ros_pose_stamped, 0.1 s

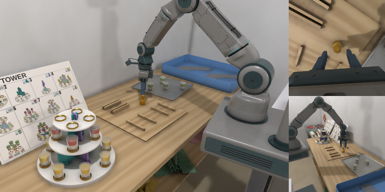R 580 -114 93, 0 -1 -100, 39 -92 1, 52. Camera 30 962 630, 41 -81 -43, -88 -47 6
pose: {position: {x: 0.5804, y: -0.1137, z: 0.0926}, orientation: {x: 0.980, y: 0.197, z: -0.001, w: 0.004}}
gripper: {position: 0.0521}

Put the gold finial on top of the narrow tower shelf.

pose: {position: {x: 0.5818, y: -0.1141, z: 0.0785}, orientation: {x: 0.980, y: 0.197, z: -0.001, w: 0.004}}
